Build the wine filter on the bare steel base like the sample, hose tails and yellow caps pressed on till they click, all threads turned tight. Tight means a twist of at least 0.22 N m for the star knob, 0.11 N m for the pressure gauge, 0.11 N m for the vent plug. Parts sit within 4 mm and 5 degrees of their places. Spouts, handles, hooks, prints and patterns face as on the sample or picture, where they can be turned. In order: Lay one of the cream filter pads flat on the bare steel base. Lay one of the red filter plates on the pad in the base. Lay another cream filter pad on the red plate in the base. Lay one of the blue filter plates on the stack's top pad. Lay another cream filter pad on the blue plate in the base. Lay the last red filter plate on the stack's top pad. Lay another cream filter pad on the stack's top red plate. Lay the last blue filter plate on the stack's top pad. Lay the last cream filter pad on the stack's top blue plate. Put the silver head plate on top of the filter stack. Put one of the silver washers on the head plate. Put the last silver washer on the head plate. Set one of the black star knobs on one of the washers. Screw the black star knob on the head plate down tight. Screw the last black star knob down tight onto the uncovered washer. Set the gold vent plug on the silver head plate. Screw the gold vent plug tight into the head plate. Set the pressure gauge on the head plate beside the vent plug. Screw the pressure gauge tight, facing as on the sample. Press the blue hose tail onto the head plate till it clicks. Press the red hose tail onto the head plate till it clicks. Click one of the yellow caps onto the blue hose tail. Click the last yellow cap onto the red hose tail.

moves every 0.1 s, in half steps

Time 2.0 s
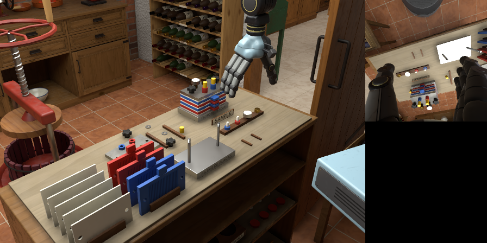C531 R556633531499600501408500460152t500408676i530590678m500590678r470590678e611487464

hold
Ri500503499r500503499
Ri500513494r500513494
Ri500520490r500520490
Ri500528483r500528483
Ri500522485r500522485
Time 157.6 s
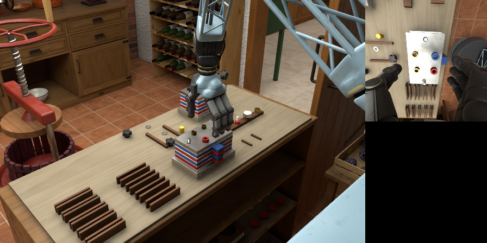C531 R516658514499600501567501426122t500426676i530571678m500571678r470571678e527511429

Rt500499500i500504500m500501500r500504500
R502500502t500494501i500516498m500506501r500512498
Rt500488502i500535491m500513501r500530493
Rt500484500i500545482m500516500r500544483
Rt500490500i500532485m500513499r500540481
Rt500492499i500517489r500525485
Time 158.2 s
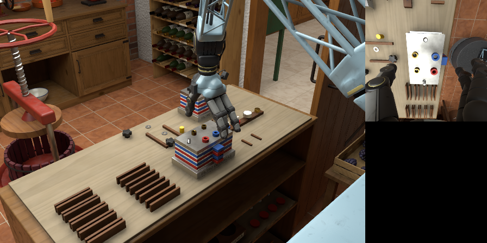C531 R517658514499600501567501426152t500412677i530616664m500588678r470614665e527511430

Ri500509493m500502500
hold
hold
R500486500t500503500m500496500
R500470500t500507500m500493500
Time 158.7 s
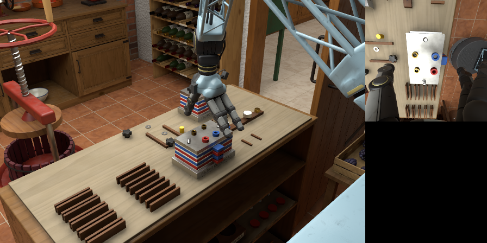C531 R517657514499600501567501426152t500408676i530625657m500590678r470625657e527510429

R500454498t500510500m500490500
R500446498t500510499m500490499
R500452500t500509499m500490499
R500468500t500508499m500490499
R500484502t500507500m500490500
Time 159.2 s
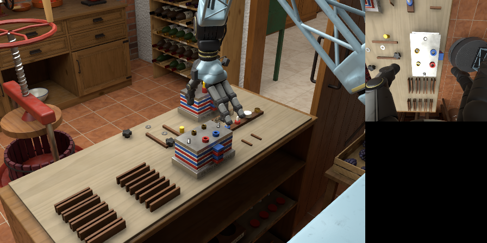C531 R517646514499600501567501425130t500421676i530625657m500575678r470625657e529504425

R500494500t500507500m500489500
Rt500507500m500489500
Rt500507499m500489500
Rt500508499m500489500
Rt500508500m500488501
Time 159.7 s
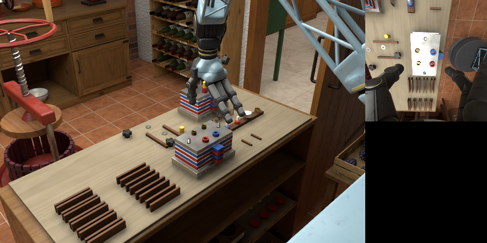C531 R517645514499600501567501426101t500433676i530625657m500557678r470625657e529504424

Rt500508500m500488498
Rt500509500m500488492 B501500499
Rt500509500m500488487 B505500491
Rt500510500m500490485 B513500479
R502502504t500509500m500490489 B520499467
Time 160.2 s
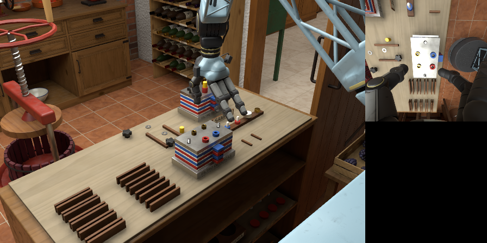C531 R520644518499600501565501424070t500444676i530625657m500537666r470625657e530504428

Rt500510496m500490494 B527499456
R504500502t500510491m500496498 B532498447
Rt500511486m500496500 B537498439
R504502502t500511485 B540498434
Rt500510490 B542497430
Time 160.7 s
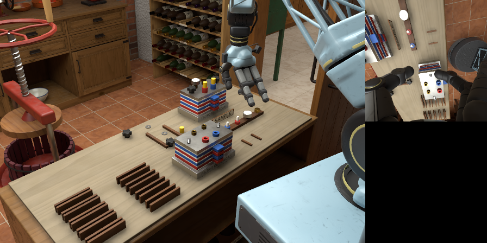C531 R549645546500600501547501412044t500461663i530625657m500529660r470625657e540504456

Rt500509495 B543497427
Rt500501503i500499501m500492497r500499501 B543497430
Rt500494505i500500499m500499500r500500499 B541497434
Rt500497500m500501500 B537498439
Rt500501497 B532498447
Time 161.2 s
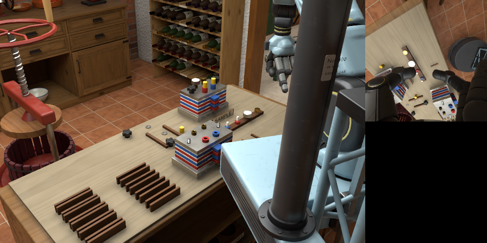C531 R592645572500600501523501403038t500464661i530622659m500525659r470622659e560504488

R498498498i500503497r500503497 B527498455
Rt500503499 B521499465
Rt500503500 B514499478
R496498498t500506499i500504497m500493498r500504497 B506499489
R496498498t500513495i500500499m500482492r500500499
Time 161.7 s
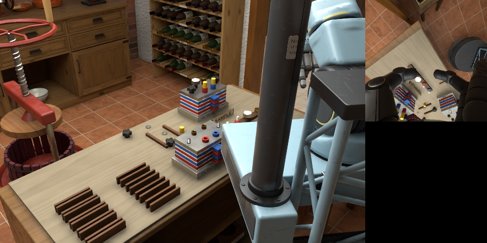C531 R612645580500600501512501401034t500469658i530621660m500526659r470621660e570504499

Rt500502500i500504496m500501501r500505496
Ri500503497r500503497
hold
hold
Rm500502500
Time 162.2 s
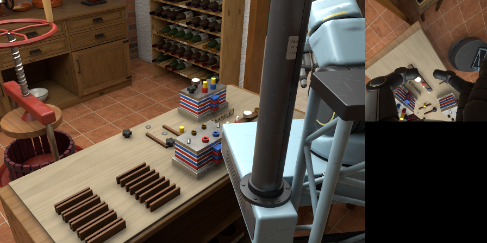C531 R611645580500600501512501401032t500471658i530624657m500526660r470624657e570504499

hold
hold
hold
R490500497500494500500
R478500497500486500500
R464500494500476500500
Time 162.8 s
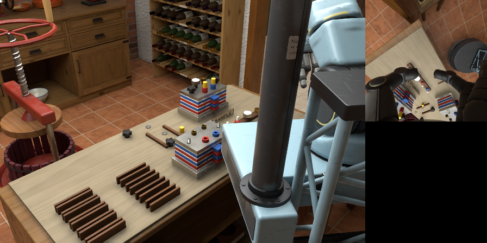C531 R609645579500600501517501401034t500471658i530624657m500527660r470625657e570503499

R452500493500470500500
R446500491500466500500
R442500490500464500500
R442500490500464500500
R442502490500464500500
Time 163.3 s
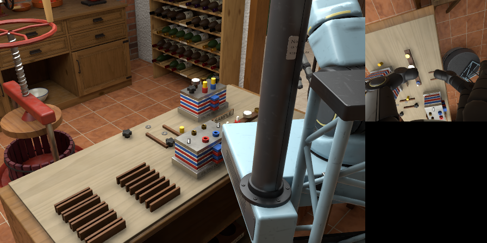C531 R595645577500600501547501412034t500471658i530624657m500527660r470625657e566500495

R442502490500462500500
R442500490500462500500
R442500490500464500500
R442500490500464500500
R444502490500464502500
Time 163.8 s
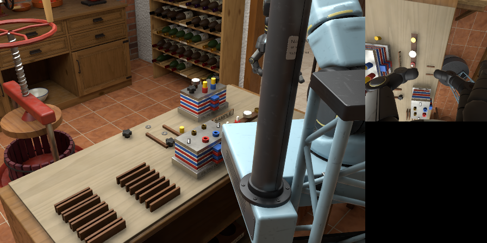C531 R579645575500600501575501434034t500471658i530624657m500527660r470625657e562497492

R442500490500464502500
R442500492500464500500
R442500492500464500500
R442502490500464500500
R444502490500464500500
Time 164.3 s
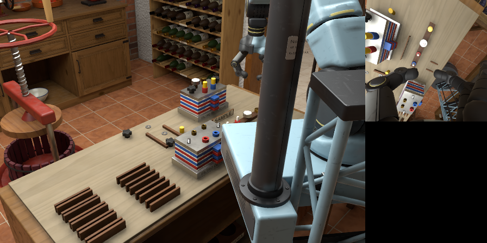C531 R563646573500600501593500463034t500471658i530624657m500527660r470625657e558496490

R443500488498464500500
R442500490498464500500
R442502490500464502500
R442502490500464502500e498498498
R444500490500462500500
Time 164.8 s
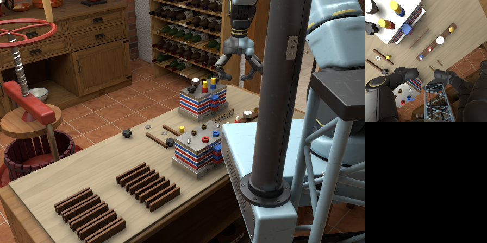C531 R547646570500600501600500498034t500471658i530624657m500527660r470625657e555496489

R444500490500462500500
R442502490500464500500
R442502490500464500500
R442500490500464502500
R442500490500464502500
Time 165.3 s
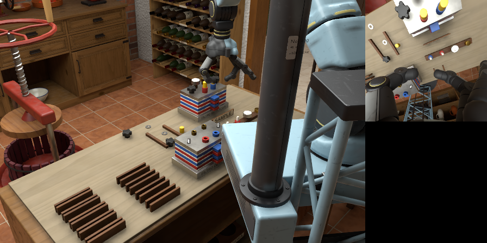C531 R531646567500600501594500533034t500471658i530624657m500527660r470625657e552496488

R444500492500464500500
R442502490500464500500
R442500490500464500500
R442500490500464502500
R444500492500464502500
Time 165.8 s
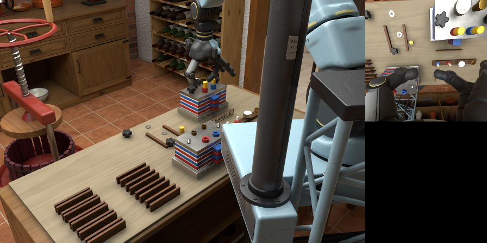C531 R516646565500600501578500563034t500471658i530624657m500527660r470625657e548498488

R442502490500464500500
R442502490500464500500
R442500490500464500500
R444500492500464500500
R444500490500462502500
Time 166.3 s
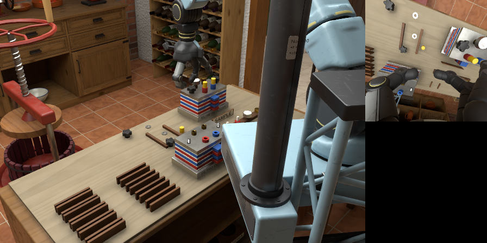C531 R500647563500600501551499586034t500471658i530624657m500527660r470625657e543500489

R444500490500462502500e493512510
R444502490500464500500e491516509
R446506491500464500500
R450510493500464500500
R456514493500464500500
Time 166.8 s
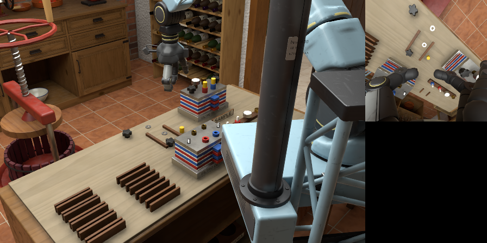C531 R485648561500600501518499598034t500471658i530624657m500527660r470625657e540505491

R462520494500464502500
R468524494500464502500
R474528494500464500500
R478536497500464500500
R482540497500464500500
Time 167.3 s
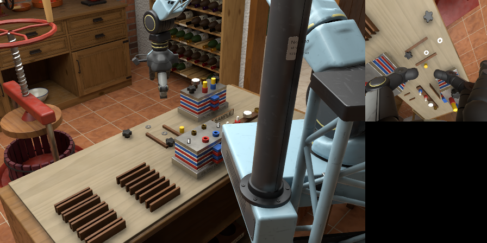C531 R477655559500600500483500599034t500471658i530624657m500527660r470625657e538512496

R488546497500464500500
R492548499500464502500
R496554500500464502500
R502556500500464500500
R502558500502464500500
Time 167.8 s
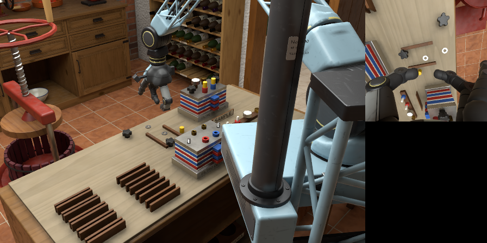C531 R475668559500600500453500588034t500471658i530624657m500527660r470625657e537522503

R500558500502464502500
R500554498500464500500
R502550500500468500500
R500538500500476500500
R500524500500484500500
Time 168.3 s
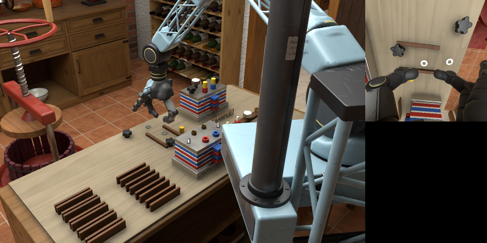C531 R475683559500600500426500567034t500471658i530624657m500527660r470625657e537532508

R500512500
hold
hold
R502498498
hold
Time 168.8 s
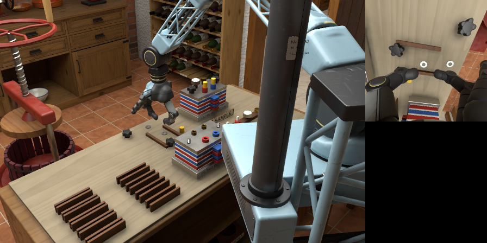C531 R475685559500600500424500565034t500471658i530624657m500527660r470625657e537533509

hold
hold
hold
R504514502
R508528504
R512542505e505530516
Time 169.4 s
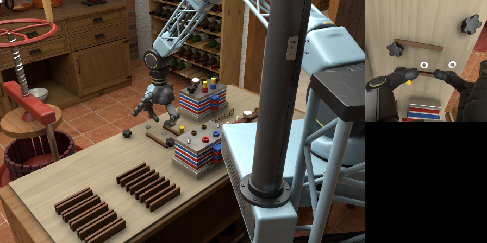C531 R475688560500600500424500565034t500471658i530624657m500527660r470625657e537535510

R514548505502502502500
R510544503
R502538500
R498528500
R502518500
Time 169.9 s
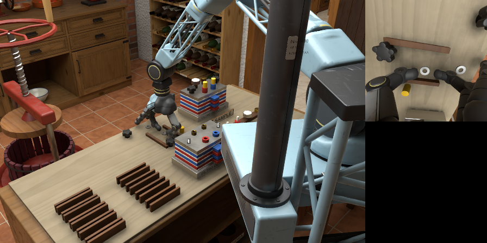C531 R477699560499600501425499566034t500471658i530624657m500527660r470625657e536542513

R502508500500500500500
hold
hold
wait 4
R502498500
hold
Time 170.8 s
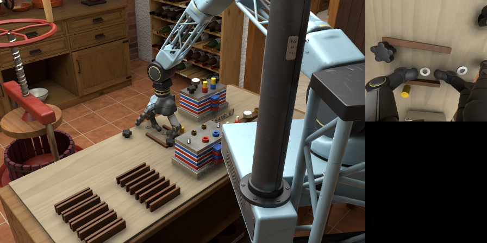C531 R477700560499600501425499566034t500471658i530624657m500527660r470625657e536543513

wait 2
Rt500504500m500497500
Rt500506500m500495500
hold
Rm500495500
Rt500502500m500495500
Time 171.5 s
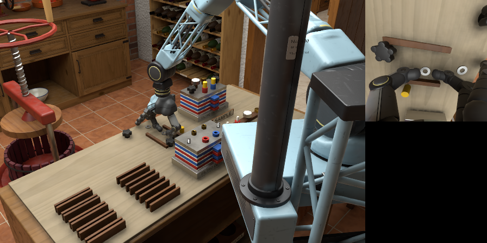C531 R477700560499600501425499566023t500476658i530624657m500523660r470625657e536543513

Rt500502500m500495500
Rt500503500m500495500
Rt500504500m500495500
Rt500504500m500495500
Rt500500499m500498499
Rt500502498i500496504m500495497r500496504
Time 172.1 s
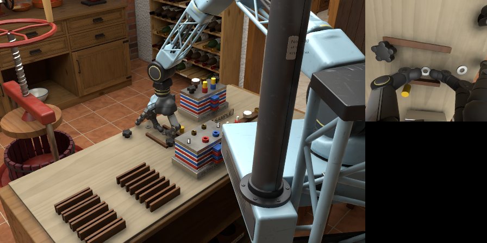C531 R477699560499600501425499566016t500478659i530624657m500517661r470625657e536543513

Ri500493506r500493506
R500496500t500504498m500494497r500493506
R500490500i500492506r500492506
R500482500i500492506r500492506
R502474500i500492506r500492506
